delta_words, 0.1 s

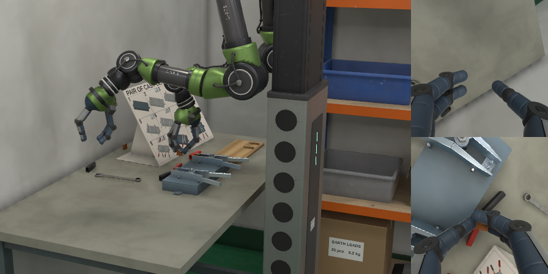R -81 652 2097, -19 96 -18, -94 -23 -26, 4, tips 0 -13 144, 12 -1 143, -12 17 147. L -328 528 1818, -26 97 5, -86 -20 -47, 34, tips 0 26 146, 12 -25 147, -12 -25 147. Base. Camera 1549, 0 28 96, 100 0 0

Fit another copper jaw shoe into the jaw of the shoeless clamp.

R left 10 up 2 near 74 tipnear 2 cw 14 tipright 3 close 4t500507498i500499500m500486495 L left 1 tipaway 0 open 1t500500500i500500500m500499500 B500500500
